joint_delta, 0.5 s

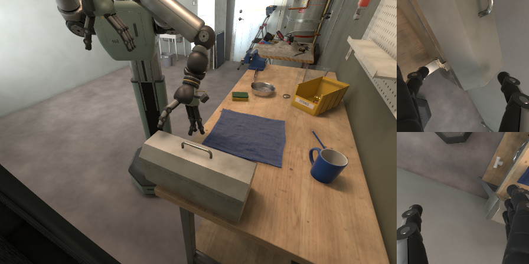R joints 145 -6 -117 79 -70 60 83, 481 70 383, 0 0 -100, 0 100 0, 126, tips 0 -75 145, 23 74 147, 0 74 147, -23 74 147. L joints 118 -14 128 103 70 -17 -49, 644 301 152, 56 -30 -77, 41 -71 58, 111, tips 0 66 146, 23 -99 132, 0 -62 149, -23 -99 132. Torso joints 790. Camera 1146 383 527, -78 -1 -62, -1 100 -1

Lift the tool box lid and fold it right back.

R498500501501501497502500 L469501554640504245034505t500501499i500497498m500496498r500497498 T501
